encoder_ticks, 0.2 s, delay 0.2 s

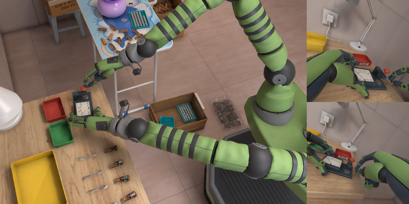R joints 40 25 31 100 64 -18 -82, 748 -455 28, 37 2 -93, 88 -33 34, 0, tips 23 81 135, 27 96 145, 5 30 67. L joints -24 81 26 35 -36 16 53, 816 -356 19, 3 -79 -61, -99 4 -11, 86, tips 20 -12 147, 23 -112 143, 6 -114 144. Torso joints 293. Camera 900 289 1042, -26 -49 -83, -92 39 6
2502,2335,2398,3181,2780,1848,1112,0,23,81,135,27,96,145,5,30,67,1771,2966,2342,2449,1634,2234,2647,86,20,-12,147,23,-112,143,6,-114,144,293

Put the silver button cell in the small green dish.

2501,2335,2397,3181,2780,1848,1112,0,23,82,134,27,95,145,5,30,68,1771,2966,2342,2449,1634,2233,2647,85,20,-14,149,23,-115,143,6,-114,144,293
